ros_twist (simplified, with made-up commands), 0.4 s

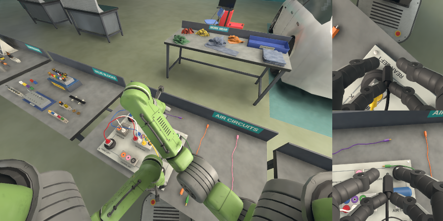R 481 36 425, 48 -26 -84, -47 -88 1, 19, tips 19 -17 147, 18 18 147, -18 10 147, -18 -9 147. L 202 58 153, -8 -2 -100, -25 97 0, 20, tips 18 18 147, 18 -18 147, -18 -9 148, -18 9 148. Base. Camera 107 4 895, 63 2 -78, 3 -100 0

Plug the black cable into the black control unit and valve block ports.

right_twist: {linear: {x: 0.029, y: 0.131, z: -0.029}, angular: {x: 0.12, y: 0.27, z: 0.05}}
right_gripper: {position: 0.019}
right_thumb: {thumb_x: 0.000, thumb_y: 0.000, thumb_z: 0.000}
right_index: {index_x: 0.000, index_y: 0.000, index_z: 0.000}
right_middle: {middle_x: 0.000, middle_y: 0.000, middle_z: 0.000}
right_ring: {ring_x: 0.000, ring_y: 0.000, ring_z: 0.000}
left_twist: {linear: {x: 0.128, y: 0.209, z: -0.010}, angular: {x: 0.12, y: -0.53, z: -0.07}}
left_gripper: {position: 0.020}
left_thumb: {thumb_x: 0.000, thumb_y: 0.000, thumb_z: 0.000}
left_index: {index_x: 0.000, index_y: 0.000, index_z: 0.000}
left_middle: {middle_x: 0.000, middle_y: 0.000, middle_z: 0.000}
left_ring: {ring_x: 0.000, ring_y: 0.000, ring_z: 0.000}
cmd_vel: {linear: {x: 0.000, y: 0.000}, angular: {z: 0.000}}
